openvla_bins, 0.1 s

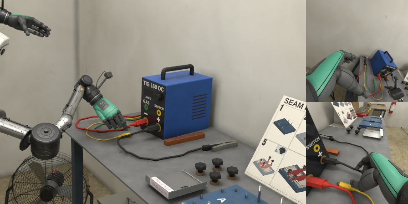R -120 94 1676, 44 73 52, 52 27 -81, 19, tips 15 23 125, 15 70 126, 6 43 75, -10 40 66, -21 39 60. L -499 -304 1850, 71 64 -30, -55 24 -80, 96, tips 15 12 123, 21 -106 124, 4 -106 125, -13 -107 122, -28 -104 102. Base. Camera 663, 4 -95 -30

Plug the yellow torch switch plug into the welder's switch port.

130 134 131 128 128 128 46 128 128 128 128 128 128 128 128 128 128 128 128 128 128 128 128 128 128 128 128 128 255 128 128 128 128 128 128 128 128 128 128 128 128 128 128 128 128 128 128
